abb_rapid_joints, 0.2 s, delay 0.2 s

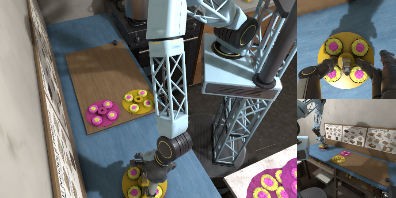R joints -44 49 31 113 99 -39 34, 364 576 84, 33 7 -94, 21 -98 0, 43, tips 0 -35 176, 30 99 175, 0 31 178, -30 99 175. Torso joints 585. Base. Camera 294 915 947, 11 -66 -75, -99 -15 -1
MoveAbsJ [-44.1,49.3,31.4,113.1,99.5,-39.0,33.7], vmax, fine, tool0;
g_MoveTo 43.5;
Set_thumb [0.0,-35.4,175.6];
Set_index [30.3,99.5,174.8];
Set_middle [0.0,31.4,177.6];
Set_ring [-30.3,99.0,175.0];
Set_torso [585.0];
Set_base [0.0,0.0,0.0];

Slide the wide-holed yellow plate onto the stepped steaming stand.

MoveAbsJ [-44.0,49.2,31.4,113.2,99.3,-38.9,33.9], vmax, fine, tool0;
g_MoveTo 38.1;
Set_thumb [0.0,-34.4,175.1];
Set_index [30.3,99.3,174.9];
Set_middle [0.0,29.9,177.1];
Set_ring [-30.3,98.8,175.1];
